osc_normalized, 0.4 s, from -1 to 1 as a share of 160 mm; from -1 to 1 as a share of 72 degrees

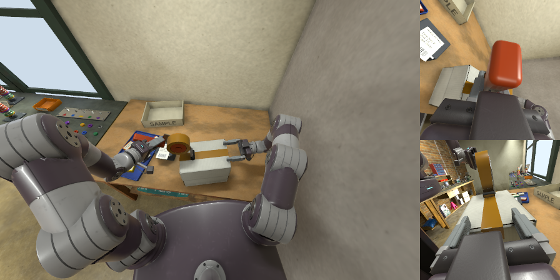R 418 -157 208, 1 100 -4, 100 -1 0, 94. L 430 171 335, 73 -57 -37, -1 -55 84, 26. Base. Camera 13 -10 866, 60 -8 -80, -13 -99 0

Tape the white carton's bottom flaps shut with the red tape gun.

[0.000, 0.000, 0.000, 0.000, 0.000, 0.000, -1.00, 0.004, 0.362, -0.001, 0.000, 0.000, 0.000, 1.00, 0.000, 0.000, 0.000]
